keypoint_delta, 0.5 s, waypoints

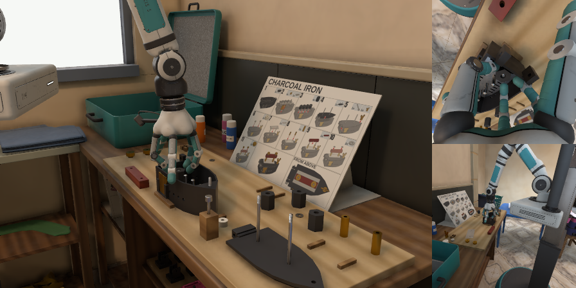R -96 344 952, 5 100 0, 96 -5 27, 38, tips 0 -27 147, 113 -37 129, 15 22 146, -16 22 147, -113 -37 129. Base. Camera 428, 0 29 96, 100 1 0

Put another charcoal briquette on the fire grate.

R528443487494499498502500503t500499500i500500501m502502501r499501500l500500500 B500500500
